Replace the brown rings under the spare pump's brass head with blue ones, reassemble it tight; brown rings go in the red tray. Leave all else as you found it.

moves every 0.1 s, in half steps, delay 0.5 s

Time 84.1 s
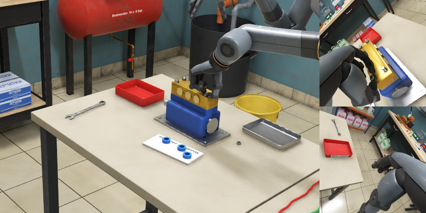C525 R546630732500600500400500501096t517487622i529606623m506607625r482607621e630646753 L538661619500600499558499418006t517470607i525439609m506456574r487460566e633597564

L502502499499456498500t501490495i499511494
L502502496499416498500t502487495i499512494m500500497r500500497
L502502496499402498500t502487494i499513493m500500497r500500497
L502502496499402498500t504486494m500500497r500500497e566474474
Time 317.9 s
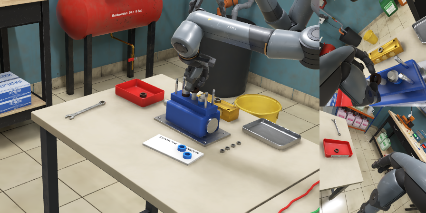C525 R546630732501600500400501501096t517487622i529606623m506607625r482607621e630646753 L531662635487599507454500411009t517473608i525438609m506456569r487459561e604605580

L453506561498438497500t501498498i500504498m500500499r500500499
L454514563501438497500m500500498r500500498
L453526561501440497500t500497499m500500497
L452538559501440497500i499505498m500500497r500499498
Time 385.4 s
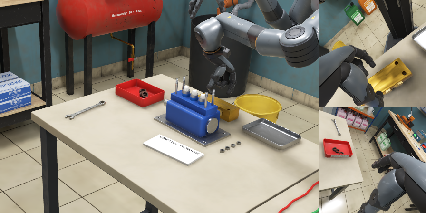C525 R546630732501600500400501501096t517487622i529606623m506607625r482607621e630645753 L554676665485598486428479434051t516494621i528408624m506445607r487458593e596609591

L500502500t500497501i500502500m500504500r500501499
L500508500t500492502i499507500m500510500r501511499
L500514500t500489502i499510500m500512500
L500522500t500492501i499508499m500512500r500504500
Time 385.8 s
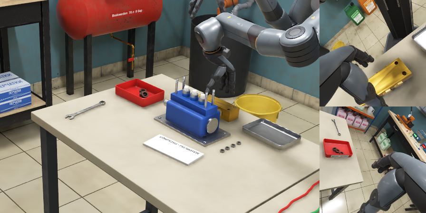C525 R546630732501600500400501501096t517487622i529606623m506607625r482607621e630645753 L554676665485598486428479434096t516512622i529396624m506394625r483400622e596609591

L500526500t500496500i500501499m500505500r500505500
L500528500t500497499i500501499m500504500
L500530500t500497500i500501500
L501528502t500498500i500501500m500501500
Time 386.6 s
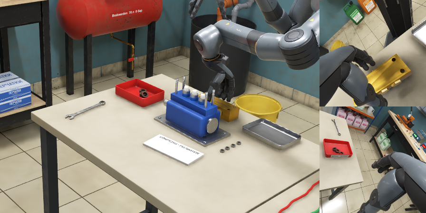C525 R546630732501600500400501501096t517487622i529606623m506607625r482607621e630645753 L554683665485598486428479434076t517500624i528408624m506408624r483408621e596611592

L500508500
hold
hold
L499504498t500497500i500504500m500503500r500504500
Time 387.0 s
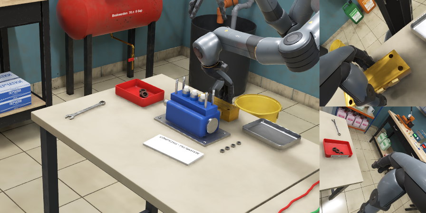C525 R546630732501600500400501501096t517487622i529606623m506607625r482607621e630645753 L554689665485598486428479434070t517497624i527410625m506410625r483409621e596614594

Lt500496500i499506500m500505500r501506500
Lt500496500
Lt500496500i499506500m500505500r501505500
Lt500496500i499506500m500505500r500505500
Lt500496500m500505500r500505500
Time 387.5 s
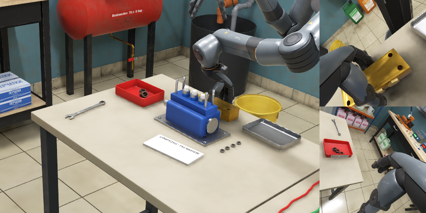C525 R547630732500600500400500501096t517487622i529606623m506607625r482607621e630645753 L554690665485598486428480434071t517497624i528410625m506410624r483409621e597614595

Lt500496500i499505500m500505500r500505500
Lt500501500i500505500m500500501r500500501
Lt500499500i500501500
Lt501486499i500506500m500503500r500502500
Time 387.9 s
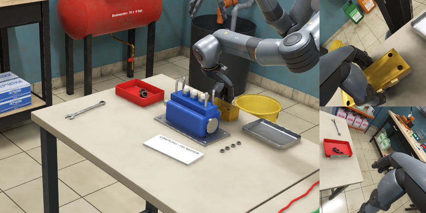C525 R547630732501600500400501501096t517487622i529606623m506607625r482607621e630645753 L554691665485598486428480434060t517492624i527416624m506415624r484416621e597615595

Lt502473496i499513498m500507498r500504499
Lt502466493i499518497m500510498r500505499
Lr500505499
Lt503467493i498520497m500512498
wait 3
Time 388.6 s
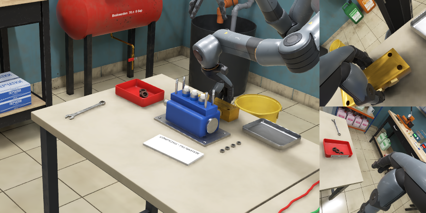C525 R546630732501600500400501501096t517487622i529606623m506607625r482607621e630645753 L554691665485598486428480434053t517489624i527420625m506418625r484418621e597615595

L500496500
L500494500
L500488500
L500478500
L500460500501498502500
L499440503
L502418503e489466481
L503392505
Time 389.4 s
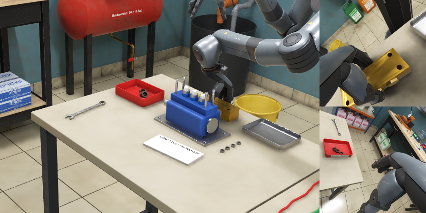C525 R546630732501600500400501501096t517487622i529606623m506607625r482607621e630646753 L554691665485598486428479434051t517488624i526421625m506419625r484418621e597615595

L502384503
L501390502
L498398497
L490402492
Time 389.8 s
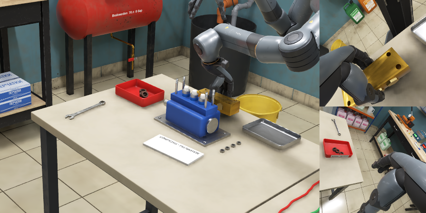C525 R546630732501600500400501501096t517487622i529606623m506607625r482607621e630646753 L554684665485598486429479433052t517488624i527420625m506418625r484419621e597613593

L473416474
L458436458
L444460445
L438482439
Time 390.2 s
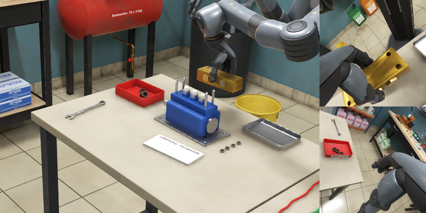C525 R546630732501600500400501501096t517487622i529606623m506607625r482607621e630646753 L554662665485598486429479433052t517487624i527420625m506418625r484419621e595604588

L435492439
L437494442
L447492450
L460490461
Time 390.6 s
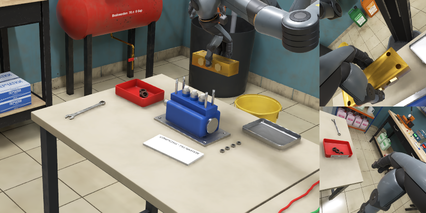C525 R546630732501600500400501501096t517487622i529606623m506607625r482607621e630646753 L547648658485598486429480433052t517487624i527420625m506418625r484419621e593597586

L475488473
L486488485
L495488496
hold
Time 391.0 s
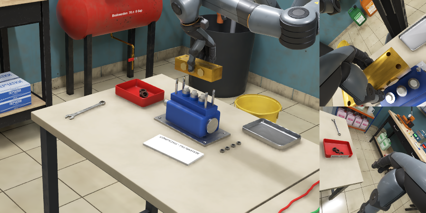C525 R546630732501600500400501501096t517487622i529606623m506607625r482607621e630646753 L534649646486598486429480433052t517487624i527420625m506418625r484419621e591595587

hold
hold
L505486501
hold
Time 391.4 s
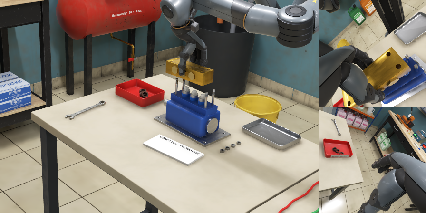C525 R546630732501600500400501501096t517487622i529606623m506607625r482607621e630646753 L526649639485598486429480433052t517487624i527420625m506418625r484419621e590595588

L508486498
L512486493501502502500
L520486486502504503500e515492479
L525488480502504503500e523490472
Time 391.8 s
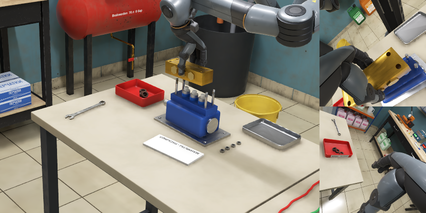C525 R546630732501600500400501501096t517487622i529606623m506607625r482607621e630646753 L526649639485598486429480433052t517487624i527420625m506418625r484419621e589595589

L527490479502502503500e523490472
L523492484502502503500e520496479
L514494492e513498487
L507494500e504498495
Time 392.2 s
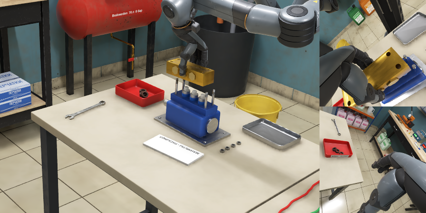C525 R546631732501600500400501501096t517487622i529606623m506607625r482607621e630646753 L527649638484598487428480434052t517487624i527420625m506418625r484419621e590594587

L504492502e501496497
Le499494498
hold
hold
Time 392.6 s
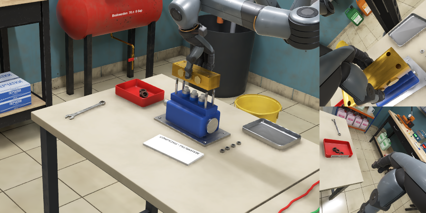C525 R546630731501600500400501501096t517487622i529606623m506607625r482607621e630646753 L532650634482598489427479435052t517487624i527420625m506418625r484419621e595594582

hold
hold
L505486504
L508484505
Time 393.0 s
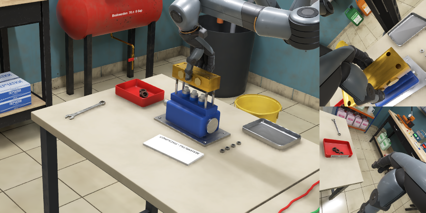C525 R546630732501600500400501501096t517487622i529606623m506607625r482607621e630646753 L532651634482598489427479435052t517487624i527420625m506418625r484419621e596594581

hold
hold
hold
hold
L504490502
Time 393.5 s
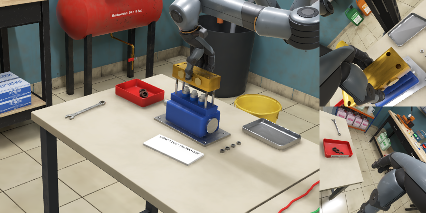C525 R546631732501600500400501501096t517487622i529606623m506607625r482607621e630646753 L532651634482598488427479435052t517487624i527420625m506418625r484419621e596594582

L504494502
L504496502
L504498502
L504498502
L505498501
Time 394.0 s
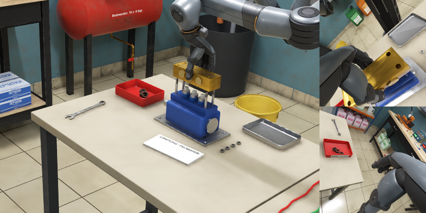C525 R546630732501600500400501501096t517487622i529606623m506607625r482607621e630646753 L532651634482598488427479435052t517487624i527420625m506418625r484419621e596593581

L505498501
L505500504
L504500502
L504498502
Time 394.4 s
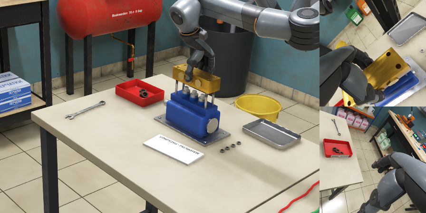C525 R546630732501600500400501501096t517487622i529606623m506607625r482607621e630646753 L532653634482598488427479435052t517487624i527420625m506418625r484419621e596594582

L504498502
L504496502
L505498501
L505498501
